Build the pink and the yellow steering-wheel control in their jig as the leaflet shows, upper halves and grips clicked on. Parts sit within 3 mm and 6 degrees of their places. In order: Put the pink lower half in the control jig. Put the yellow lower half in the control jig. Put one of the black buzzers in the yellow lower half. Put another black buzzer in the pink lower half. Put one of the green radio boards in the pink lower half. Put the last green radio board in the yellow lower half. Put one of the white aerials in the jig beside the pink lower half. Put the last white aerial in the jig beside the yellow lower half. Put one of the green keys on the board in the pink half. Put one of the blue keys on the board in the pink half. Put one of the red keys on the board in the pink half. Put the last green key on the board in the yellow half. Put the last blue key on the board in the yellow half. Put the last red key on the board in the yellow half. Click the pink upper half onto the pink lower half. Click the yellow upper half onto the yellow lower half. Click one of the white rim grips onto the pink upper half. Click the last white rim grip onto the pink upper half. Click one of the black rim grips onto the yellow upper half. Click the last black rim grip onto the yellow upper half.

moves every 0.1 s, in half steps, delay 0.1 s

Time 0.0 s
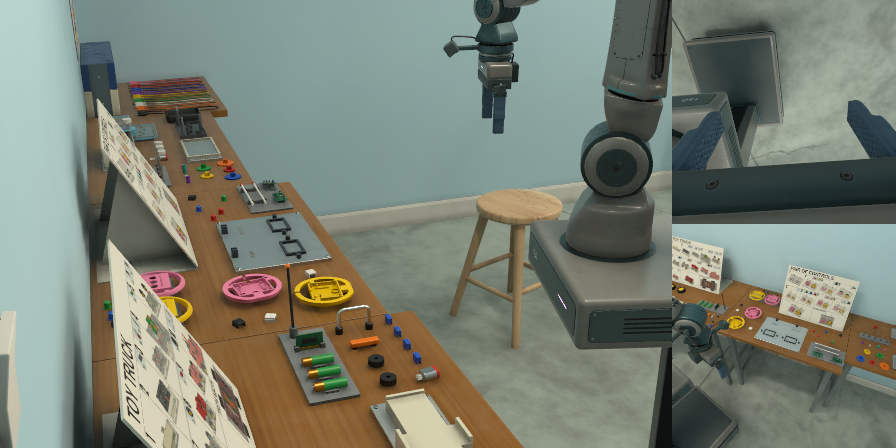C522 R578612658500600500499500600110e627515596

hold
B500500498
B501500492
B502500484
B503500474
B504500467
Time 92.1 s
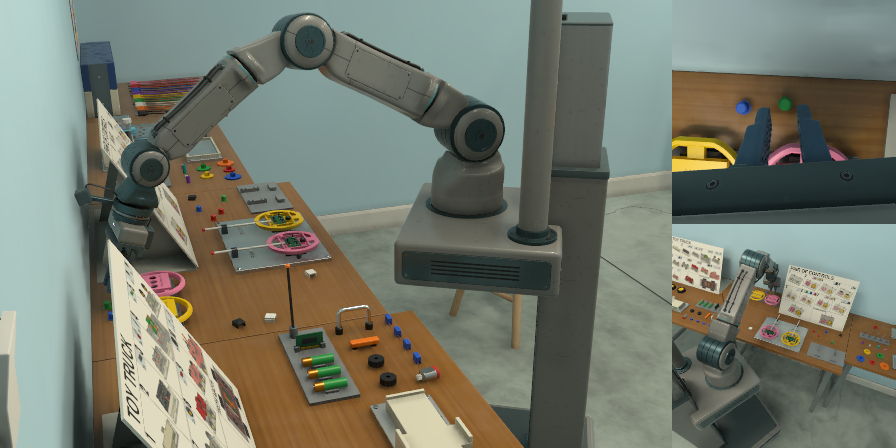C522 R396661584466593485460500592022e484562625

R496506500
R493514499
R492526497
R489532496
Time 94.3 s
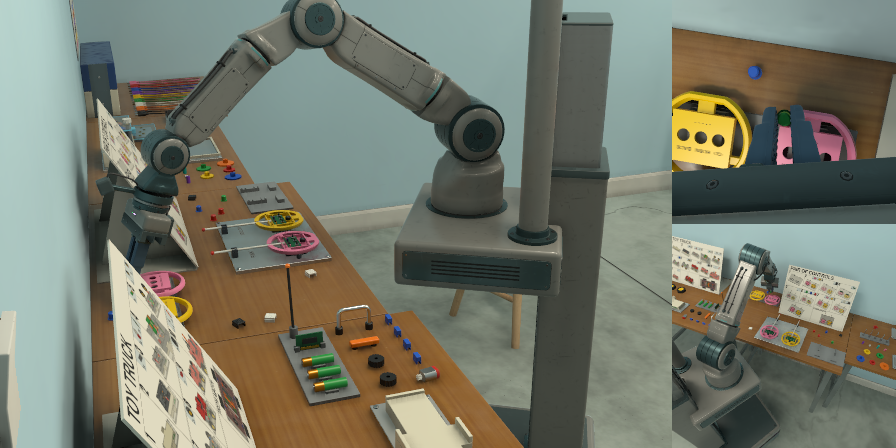C522 R407656586467592480447500585011e488554630

R600498544499452498500
R599498551500452500500
R594498555500452500500
R592500559500450500500
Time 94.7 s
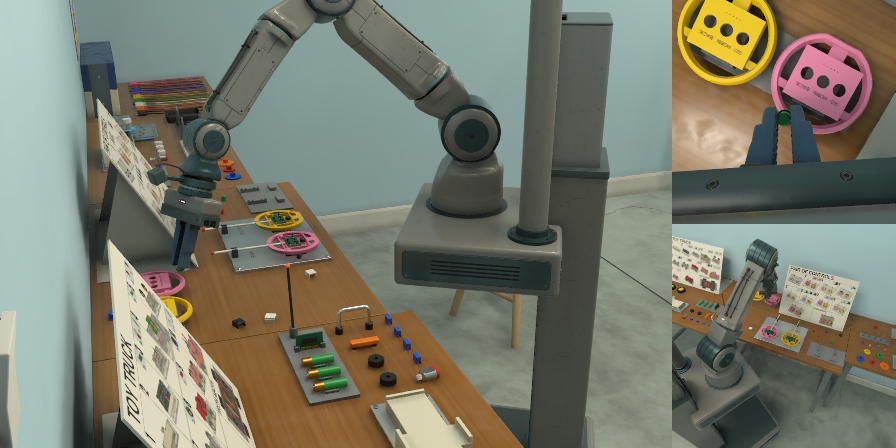C522 R428656596476593471422499563011e495544647

R590500564499450498500
R589500567499450498500
R588500569499452498500
R587500572500452500500
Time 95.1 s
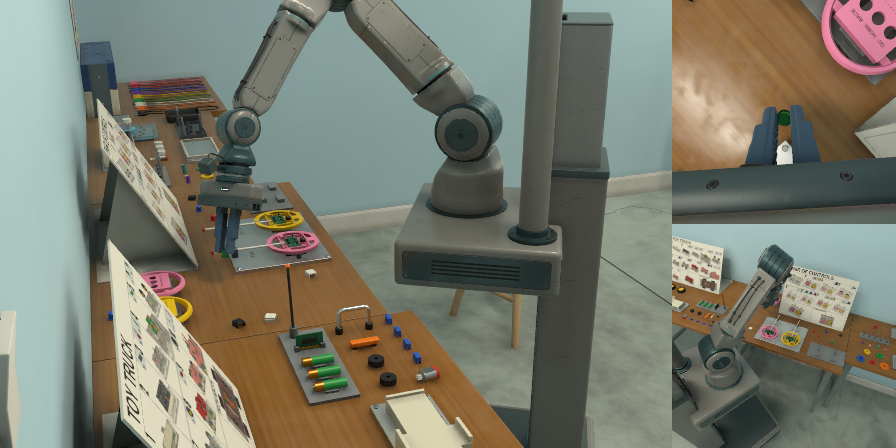C522 R447656609488593465405499532011e501541668

R585500573500452500500e542508598
R583500574500450500500
R580500575499452498500
R575500571499454498500
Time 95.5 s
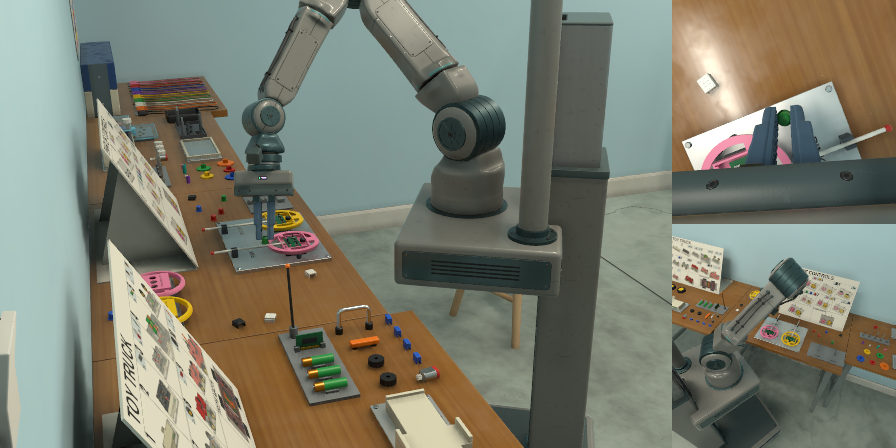C522 R464656623500593463400499497011e510541687

R561502560500464500500
R545504543500474500500
R525508521502484499500
R511510506
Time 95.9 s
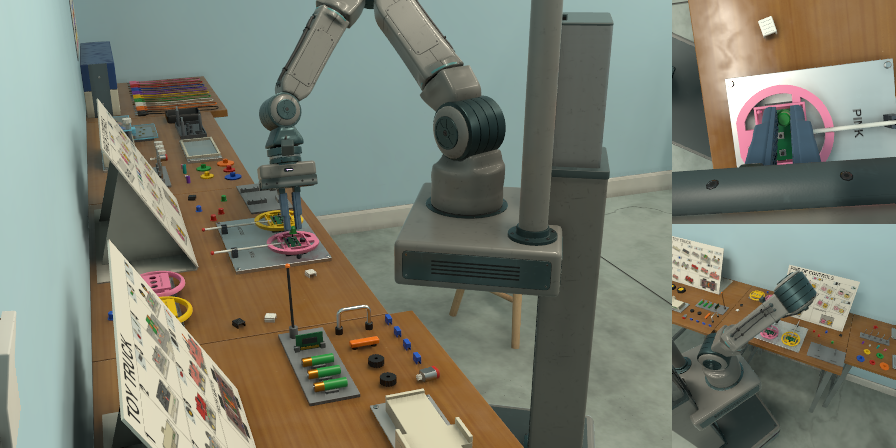C522 R476656634509593464403499474011e519543699

hold
R500502500
hold
hold
hold
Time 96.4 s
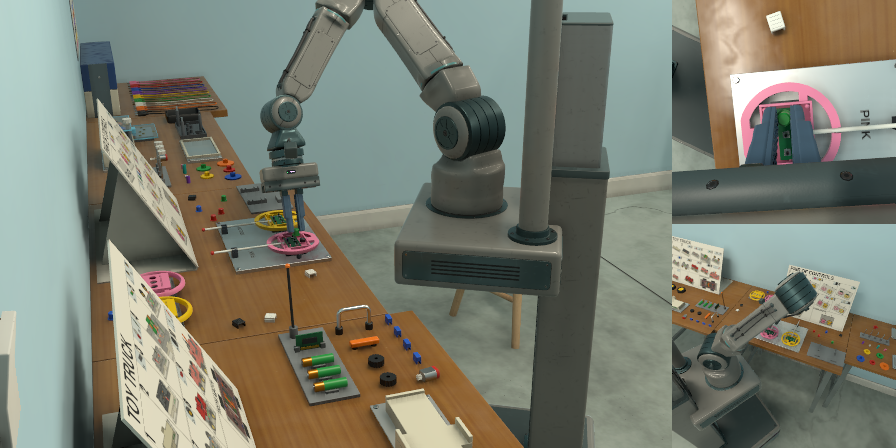C522 R477657635510593464404500473011e518543700

R500504500
R501510502
R502512504
R501512502
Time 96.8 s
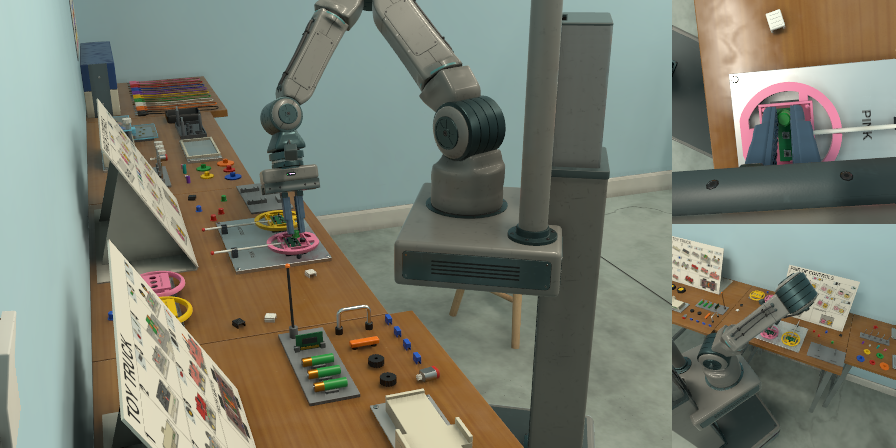C522 R477659635510593464404500473011e518544700

R500512500
R500512500
R500510500
R500510500
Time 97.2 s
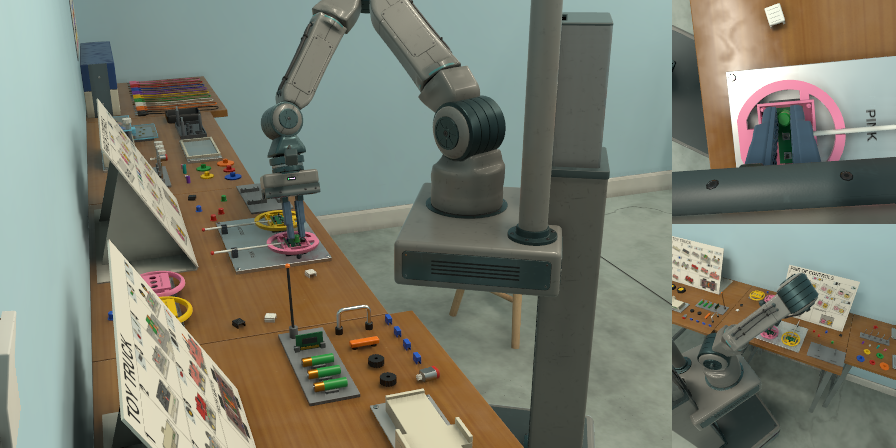C522 R477661635510593464404500473011e516545700

R500508500
hold
hold
R500500500500500500510
R500500500500500500507
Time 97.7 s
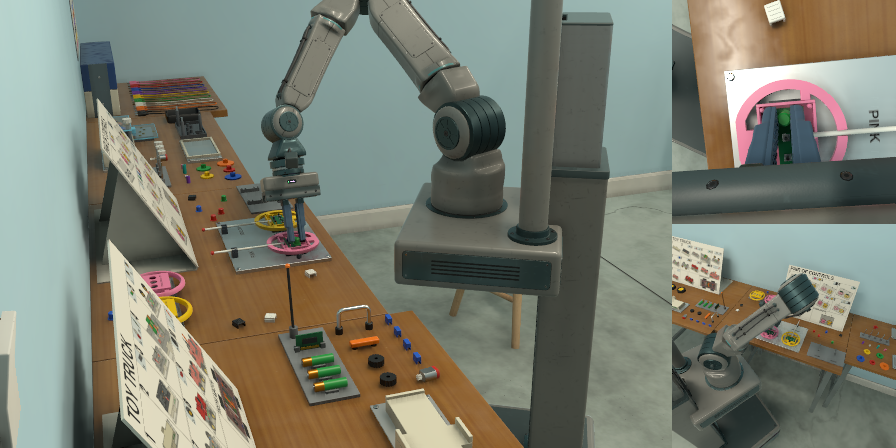C522 R477662635510593464404500473011e515546700

hold
hold
hold
hold
R500490504
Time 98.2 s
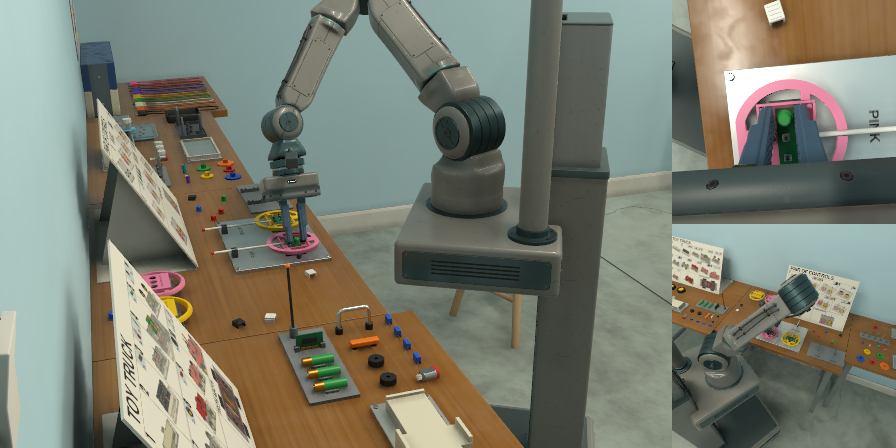C522 R477662635510593464404500473018e515546700

R497480508
R490470507500502500500
R481470498500508500504
R462480476500520500500
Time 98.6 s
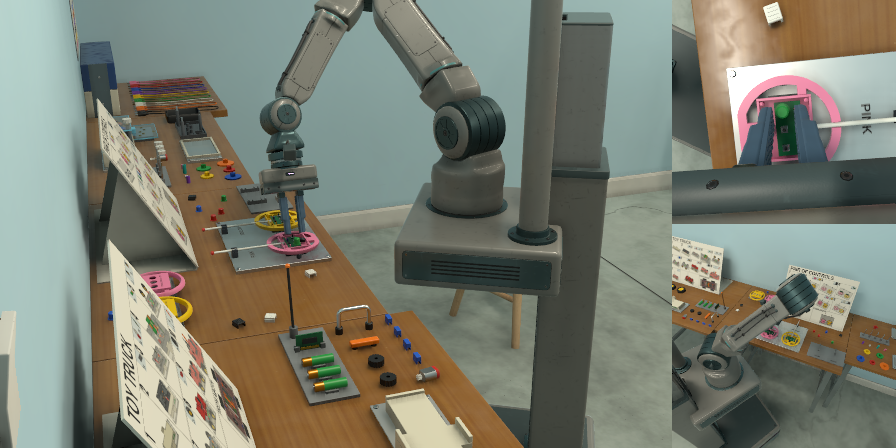C522 R476658636510593464403500474018e518544700

R446492455502532499500
R425500436502544499500
R414500425504552500500
R411500423504554500500
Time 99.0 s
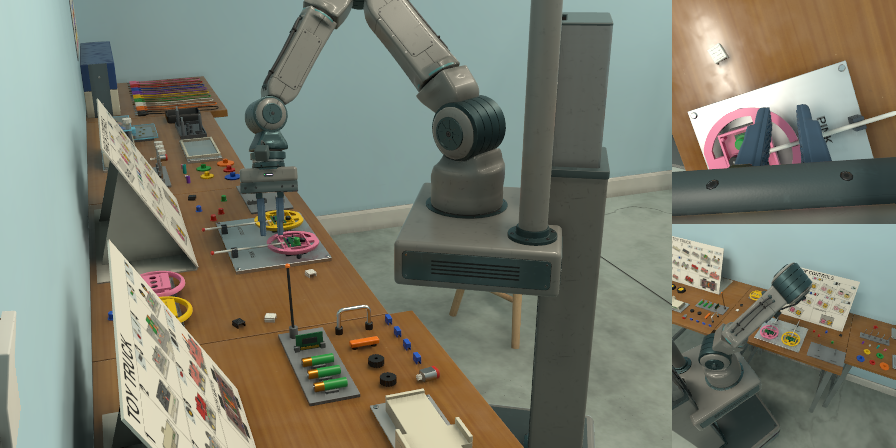C522 R463656626501593464400500499022e512542692

R410500421504554500500
R409500424502554499500
R409500424504554498500
R411500425504554498500
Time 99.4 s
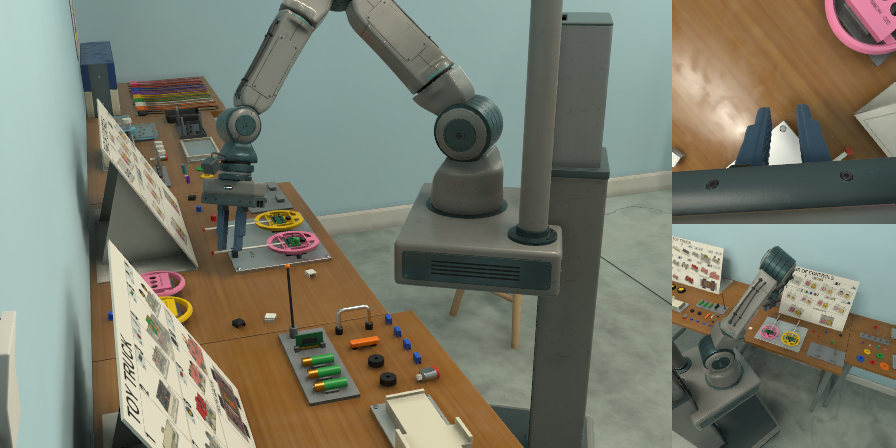C522 R444656610488594469407501538022e502541671

R411500425504554500500
R411500425504554498500
R411500425504554498500
R412502426504554498500
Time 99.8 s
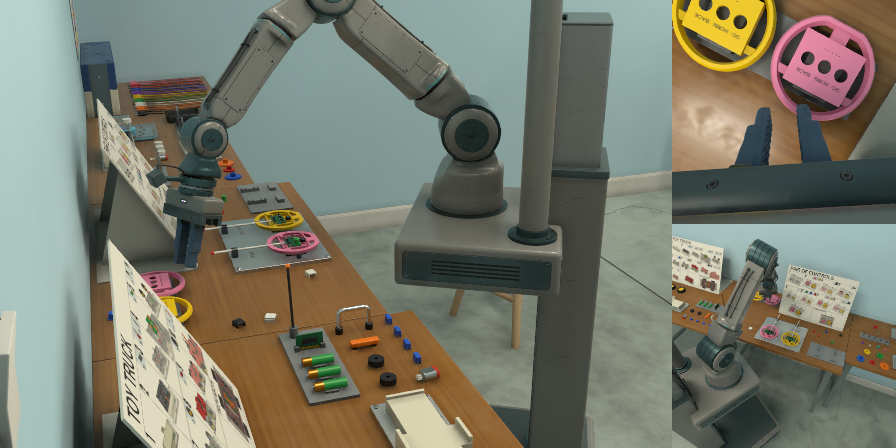C522 R425656594479595478429501570022e495544647

R414504425504554498500
R416512429501552497500
R421522435501546497500
R439526456502534499500
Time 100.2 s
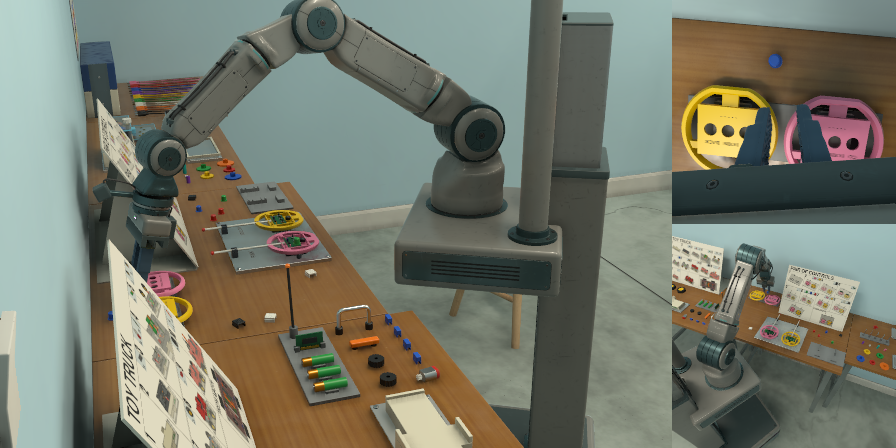C522 R407657579475596488460501591022e489555626

R460524472502522499500
R480514490
R492506497
hold
